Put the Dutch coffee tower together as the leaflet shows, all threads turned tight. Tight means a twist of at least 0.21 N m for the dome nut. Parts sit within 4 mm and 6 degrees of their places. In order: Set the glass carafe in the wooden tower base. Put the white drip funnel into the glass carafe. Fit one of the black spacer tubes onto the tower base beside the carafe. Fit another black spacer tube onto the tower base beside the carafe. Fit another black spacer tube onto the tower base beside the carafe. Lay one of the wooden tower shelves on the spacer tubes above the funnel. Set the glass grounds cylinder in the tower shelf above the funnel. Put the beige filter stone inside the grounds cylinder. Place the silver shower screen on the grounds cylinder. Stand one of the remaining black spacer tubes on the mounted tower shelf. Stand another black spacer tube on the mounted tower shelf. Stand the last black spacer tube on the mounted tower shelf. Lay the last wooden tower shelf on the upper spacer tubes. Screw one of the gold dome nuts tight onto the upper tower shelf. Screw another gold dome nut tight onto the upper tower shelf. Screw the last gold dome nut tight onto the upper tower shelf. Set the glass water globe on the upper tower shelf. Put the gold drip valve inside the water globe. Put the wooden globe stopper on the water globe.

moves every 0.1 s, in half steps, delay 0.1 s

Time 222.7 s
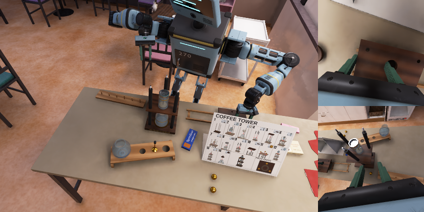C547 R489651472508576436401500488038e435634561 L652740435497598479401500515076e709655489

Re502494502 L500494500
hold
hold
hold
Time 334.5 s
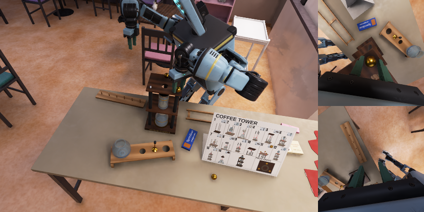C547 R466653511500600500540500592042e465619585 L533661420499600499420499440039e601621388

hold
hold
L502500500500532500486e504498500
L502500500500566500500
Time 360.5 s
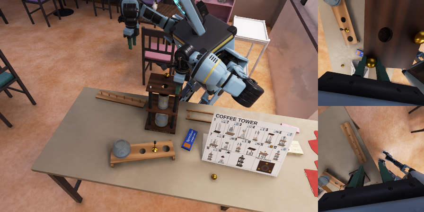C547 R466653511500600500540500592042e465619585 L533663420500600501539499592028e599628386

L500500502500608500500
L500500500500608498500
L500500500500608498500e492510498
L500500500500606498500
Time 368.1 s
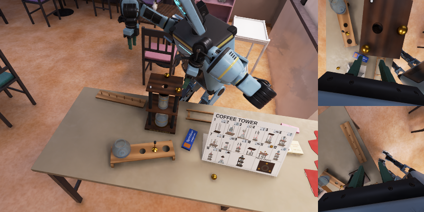C547 R466653511500600500540500592042e465619585 L542656422480598504523500597048e612629385

L544562430500492506500
L544562430500492506500
L542560432500492506500
L542562430500492506500
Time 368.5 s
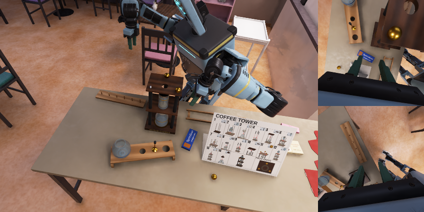C547 R466653511500600500540500592042e465619585 L552670407474597504517501599048e633643386

L542562430500492506500
L542560430500490506500
L542560430500490506500e564532536
Re498504498 L544562430500492506500e554532536
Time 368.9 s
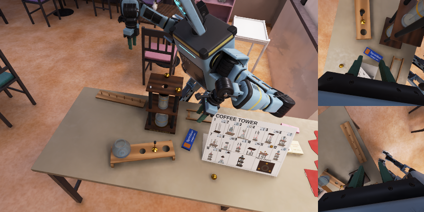C547 R466653511500600500540500592042e465619585 L562683391470595502510501599048e650651393

L542560432502492506500
L540560430500492508500
L544564430500492506500
L544560430500490506500
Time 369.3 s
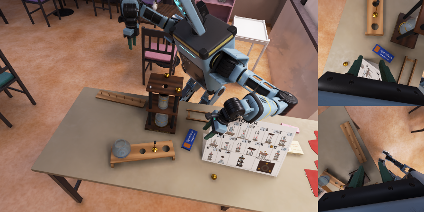C547 R466653511500600500540500592042e465620585 L571698376465594501504501600048e661657401

L542560430500490506500e520512520
L542562430500492506500e512516514
L542564432500492506500
L542566436500490506500
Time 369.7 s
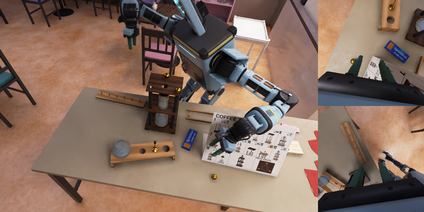C547 R466653511500600500540500592042e465620585 L581711361460592499498500600048e665659405

L544568440500488504500
L544568444500488502500
L540564452500490502500
L530548466500492500500
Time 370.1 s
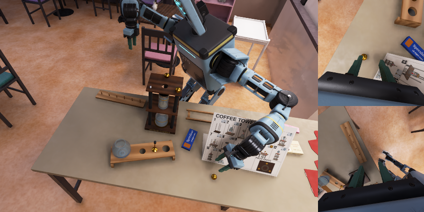C547 R466653511500600500540500592042e465620585 L591727348458591496490499599048e665659405

L520530478498494500500e496510498
L508514490498498500500e498506498
Le498502498
hold
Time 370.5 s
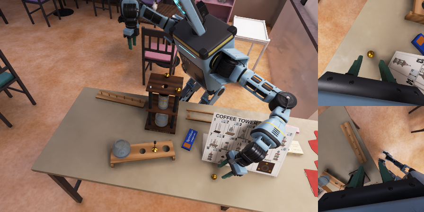C547 R466653511500600500540500592042e465620585 L595733344458591494487500599048e664660404

L500498500
hold
hold
hold
L498510500
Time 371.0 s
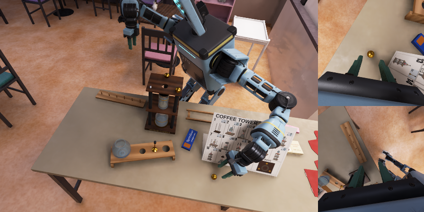C547 R466653511500600500540500592042e465620585 L595732344458591494486500599048e664660404

L494520500
L490536498
L484548498
L480550498
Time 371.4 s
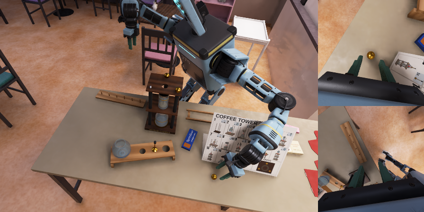C547 R466653511500600500540500592042e465620585 L593738344458591494486500599048e662660402

L480546498
L484536498
L492524498e480490484
L496512500
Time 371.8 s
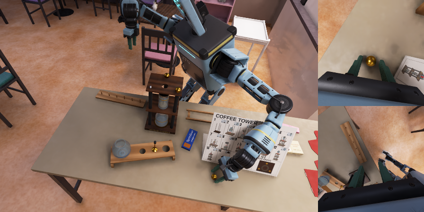C547 R466653511500600500540500592042e465620585 L590747343458591494487500599048e656659397

hold
hold
L500498500500500500476
hold
L500500500
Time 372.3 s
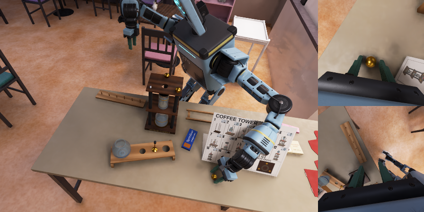C547 R466653511500600500540500592042e465620585 L590748343458591494487500599047e654658396

hold
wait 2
L500498500500500500494
L500488500
L500476500
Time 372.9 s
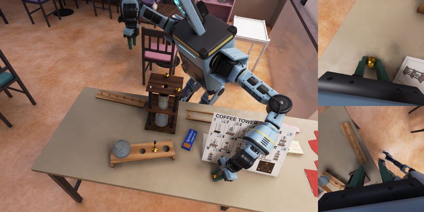C547 R466653511500600500540500592042e465620585 L590748343458591494487500599028e654658396

L500472500
L500474502
L500484500
L500494500
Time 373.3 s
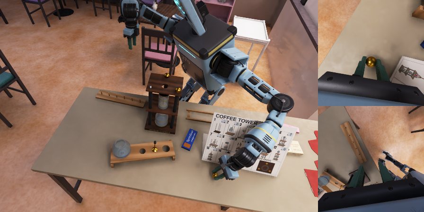C547 R466653511500600500540500592042e465620585 L589743343458591494487500599028e657658398

hold
hold
L490488504
L478476512500498500500
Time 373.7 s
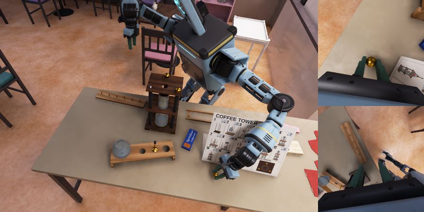C547 R466653511500600500540500592042e465620585 L589742343458591494486500599028e657658398

L460458522500496500500
L446444530500496500500
L436432532500496500500
L432428534500496500500
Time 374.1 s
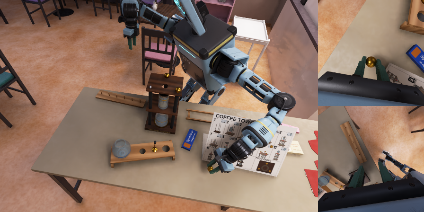C547 R466653511500600500540500592042e465620585 L579732348459591493484500599028e658657399

L430428536500496500500
L430430536502496500500
L430430536502496500500
L432428536500494500500
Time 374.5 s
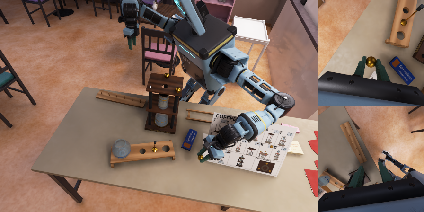C547 R466653511500600500540500592042e465620585 L564716356459591492480500598028e654655396

L432428536
L430430536500496500500
L430430538500496500500
L434430540500496500500
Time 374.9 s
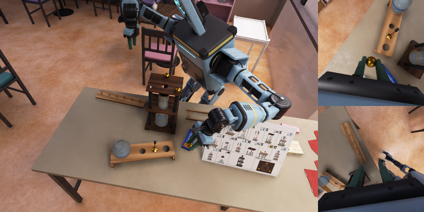C547 R466653511500600500540500592042e465620585 L548700364459591490477500597028e645652391

L438430544500494502500
Re500500498 L440430550500494502500e444468482
L442432556500496500500e442462484
L444432560500496500500e438464486
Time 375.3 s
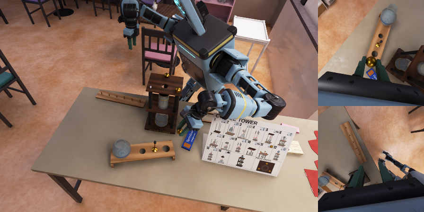C547 R466653511500600501540500592042e465620585 L534684374459591488473500596028e633647386

L448436562500494500500e438464490
L448436564500494500500e436458494
L448436564500496500500e434456498
L448440566500496500500e428452504
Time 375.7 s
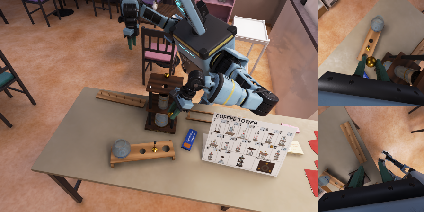C547 R466653511500600501540499592042e465620585 L522670388460591487469500595028e619638384

L448450572502496500500
L448458576500496502500
L447466582500496502500
L447476586500496500500e424458522
